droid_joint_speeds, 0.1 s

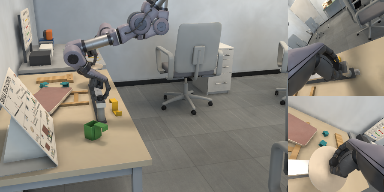R joints 0 -7 88 -25 -56 32, 484 -262 897, 1 1 -100, 90 -43 0, 28, tips 15 24 124, 22 69 125, 5 66 125, -12 43 55, -28 40 51. L joints 34 2 43 14 -111 -158, 441 280 868, 0 1 -100, 92 38 1, 28, tips 16 -25 124, 22 -66 125, 5 -69 125, -12 -42 57, -28 -39 51. Torso joints 628. Base. Camera 451 1587 1336, -15 -93 -34, -99 16 -1

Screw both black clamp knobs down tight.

[0.01, 0.53, 0.29, 1.93, -0.17, -2.37, 0.64, 0.001, -0.031, 0.004, 0.005, 0.035, 0.000, 0.000, 0.043, 0.000, -0.002, 0.003, 0.009, 0.000, 0.000, 0.000, -0.53, 0.42, 0.99, 1.41, 0.29, 2.09, 0.65, -0.001, 0.032, 0.004, 0.006, -0.047, 0.001, 0.000, -0.028, 0.000, 0.000, 0.002, 0.013, 0.000, 0.002, 0.010, 0.000, 0.000, 0.000, 0.00]
